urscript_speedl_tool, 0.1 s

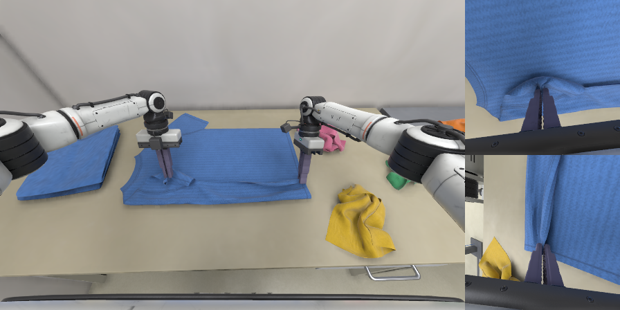R 256 538 334, 1 87 -50, -1 50 87, 4. L -236 525 351, 0 94 -34, 100 0 2, 4. Base. Head 0 50. Camera 1368, 0 77 64, 100 0 0

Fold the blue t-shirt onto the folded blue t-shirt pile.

speedl(in_tool([0.001, 0.025, 0.000, 0.00, 0.00, 0.00]), a=5) # right
rq_move(255) # right
speedl(in_tool([0.093, 0.002, 0.022, 0.00, 0.17, 0.01]), a=5) # left
rq_move(166) # left
set_base([0.000, 0.000, 0.00])
set_head([0.00, 0.00])
